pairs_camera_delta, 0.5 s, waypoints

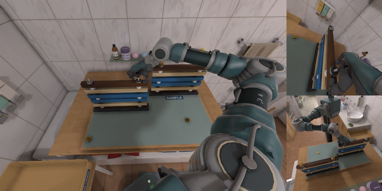R -25 -77 591, 0 64 77, -92 -31 25, 30, tips 15 15 107, 16 78 107, 6 43 73, -10 41 62, -22 39 56. Base. Head -32 50. Camera 1520, 0 -65 -76

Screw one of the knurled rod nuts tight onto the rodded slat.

position x=+0 y=-27 z=-32 grip=-2 thumb thumb_x=+2 thumb_y=+1 thumb_z=-1 index index_x=+0 index_y=-1 index_z=+0 middle middle_x=+0 middle_y=+0 middle_z=+1 ring ring_x=+0 ring_y=-1 ring_z=+3 little little_x=+1 little_y=+0 little_z=+3 | base forward=+0 left=+0 turn_left=+0.0
